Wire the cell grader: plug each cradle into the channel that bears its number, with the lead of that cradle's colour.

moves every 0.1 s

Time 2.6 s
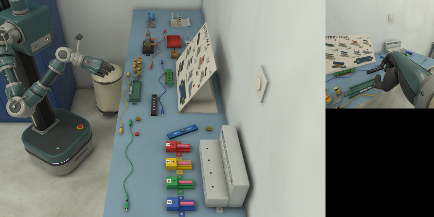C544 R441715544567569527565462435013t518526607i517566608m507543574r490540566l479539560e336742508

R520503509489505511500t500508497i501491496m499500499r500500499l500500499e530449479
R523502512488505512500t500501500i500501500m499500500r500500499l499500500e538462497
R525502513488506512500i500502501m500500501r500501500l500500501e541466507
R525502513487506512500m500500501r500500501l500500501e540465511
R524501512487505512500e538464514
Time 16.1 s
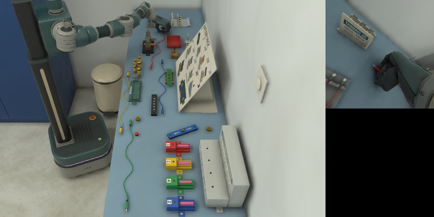C544 R503759709516599500599484500002t518533607i519557609m506543574r490540566l478539560e447704629

Rt500499499i500499499
R499500499t501510494i502490493m500500498r500500498l501500498
R499501499t503521486i505481484m500500497r500500497l501500497
Rt504529479i506475478m500500497
R499500499m500500497r500500497l501500497
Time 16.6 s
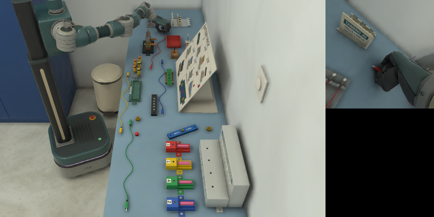C544 R503759709516599500599484500000t518536605i519556607m506543572r490540564l479539558e447704629

R499501499t504528480i506473478m500500497r500500497
Rm500500497l501500498
Rm500500497r500500497l500500498
hold
R499501499t505526480i507472476m500500497r500501497l500500498
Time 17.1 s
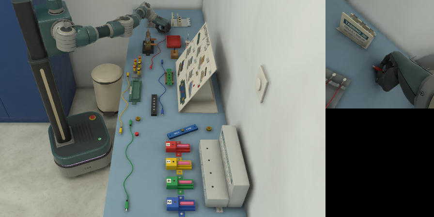C544 R504759709516599500599484500000t517537605i519557608m506543567r490540560l479539554e447704629

hold
Rm500500497r500501498l500501498
hold
hold
Rm500501499r500501499l500501499
R499497499
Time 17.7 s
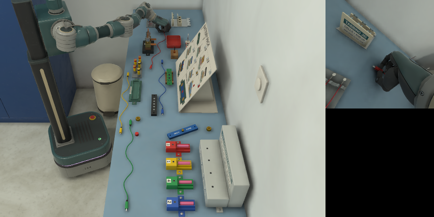C544 R503759709516599500599484500000t517537605i519557608m506544564r490541557l478540552e447704629

R499493499
R499486499m500501499r499501499l500501499
R499477497
R499469491500500499500
R500463482
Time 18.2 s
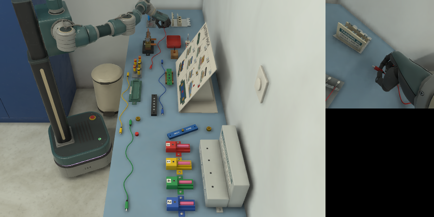C544 R504748707517599500599483500000t517537605i519557608m506545562r490542556l478542551e450699626

R501457476500500498500
R501455472500500498500
R500455471500500498500
R501455471500500498500e514479472
R501454472499500497500e511481474
